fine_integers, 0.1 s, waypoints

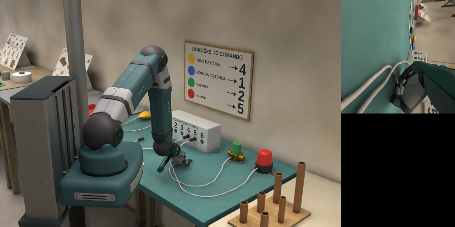R 275 521 2, 68 33 -66, -40 92 5, 3, tips 17 34 105, 18 59 108, 7 44 69. Base. Camera 363 -1033 757, -10 94 -32, 99 10 0
27454,52080,214,-4467,22622,2664,259,1731,3371,10537,1824,5857,10787,675,4403,6867,0,0,0

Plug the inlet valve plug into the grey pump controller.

27503,52099,26,-4489,22628,2662,0,1802,3896,10270,1956,5084,10343,675,4404,6611,10,1,-5
